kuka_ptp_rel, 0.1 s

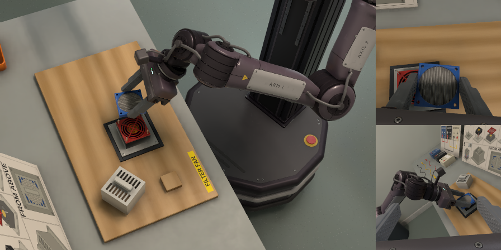R joints -22 51 59 141 -68 29 -78, 383 -221 342, 53 79 -31, 67 -62 -41, 110. L joints 34 12 -38 100 -67 -64 -100, 540 -46 99, 52 -34 -78, -54 -84 0, 59. Torso joints 721. Base. Camera 1061 514 1276, -41 -31 -86, -69 72 7

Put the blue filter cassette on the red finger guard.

R: PTP_REL {A1 0.07, A2 0.10, A3 0.01, A4 -0.03, A5 0.01, A6 0.03, A7 0.11}
L: PTP_REL {A1 -0.98, A2 1.04, A3 0.23, A4 1.36, A5 0.62, A6 -1.65, A7 1.64}
L: GRIP(55.1)
